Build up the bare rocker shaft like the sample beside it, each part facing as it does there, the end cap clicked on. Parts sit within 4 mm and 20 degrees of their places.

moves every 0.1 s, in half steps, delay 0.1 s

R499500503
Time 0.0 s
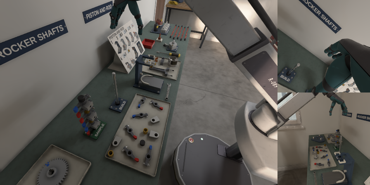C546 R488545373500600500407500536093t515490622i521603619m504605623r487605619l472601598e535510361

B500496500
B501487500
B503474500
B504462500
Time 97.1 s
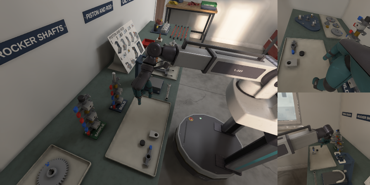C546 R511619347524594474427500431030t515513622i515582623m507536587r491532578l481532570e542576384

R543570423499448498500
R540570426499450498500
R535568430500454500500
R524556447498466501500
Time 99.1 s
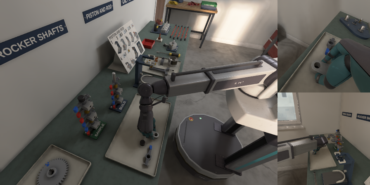C546 R522651321535593490472500404012t515525622i515567623m507536586r491531578l482532570e534605358

Rm500498496r500499496l502499496
Rt502518495m500498496r500499496l502500496
R499496503m500498496r500499496l501499496
R497482503500502500500m500499496r500499496l501499496
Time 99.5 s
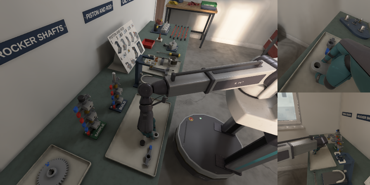C546 R522652321535593490472500404009t515526622i516567623m507533581r492530574l483531565e534605358

R494466507500510500500m500499496r500499496l501499496
R489452515500526500500m500499496r500499496
R482444524500542500500m500499496r500499496
R476440531500552500500m500500496r500499496l500501499
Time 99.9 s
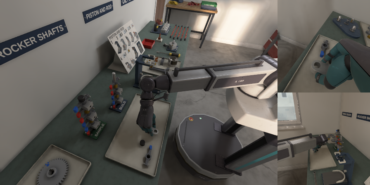C546 R520643323533593485459500409008t515526622i516567623m507532576r492529569l484530559e536599361

R474442532500558500500
R474444532500560500500
R472446533498562501500m500500497r500500497l500501499
R472448533499562503500
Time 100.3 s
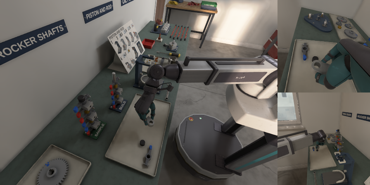C546 R514630329524593472424500436009t515526622i516567623m507532572r492528566l483530558e545588367

R473448534500562500500
R473448534500562500500
R472452533501562502500m500501499r500501498
R471454531503562501500
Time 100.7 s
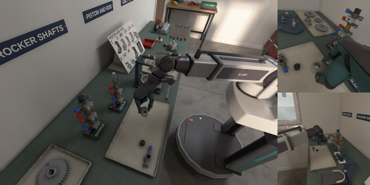C546 R507619336508593464403500477009t515526622i516567623m507532570r492528565l483531556e553579368

R471452531502562499500
R472454533500562500500
R470456533500562500500
R470458533502562499500
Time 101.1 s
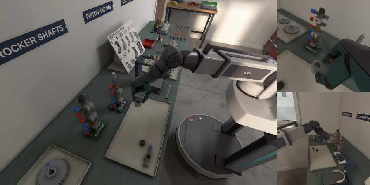C546 R501609343491593464403500524009t515526622i516567623m507533570r492529564l483531556e557570363

R470460533503562501500
R469460531503562501500
R468462532500562500500
R466464533500564500500
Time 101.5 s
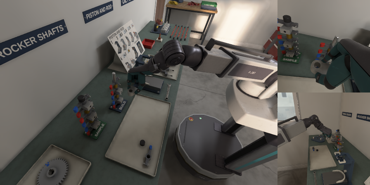C546 R494600350476593472425500566009t515526622i516567623m507533570r492529564l483531556e554562356

R466464535502564499500
R466466535502564499500
R466468533502562499500
R466470533501562497500
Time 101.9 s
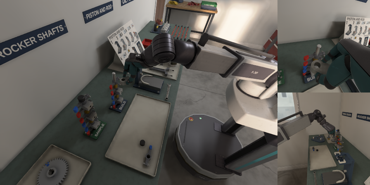C546 R486592358465593486464500593009t515526622i516567623m507533570r492529564l483531556e542555348

R466470533501562497500
R464474534502562499500
R464480534502558499500
R470490527499548498500
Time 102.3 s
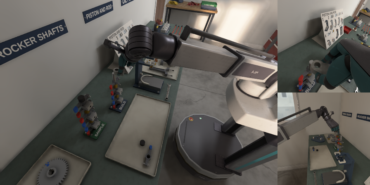C546 R479586366463593503510500600009t515526622i516567623m507533570r492529564l483531556e524548343

R478502521500538500500
R486516514502524499500
R493526509501512497500
R496518506
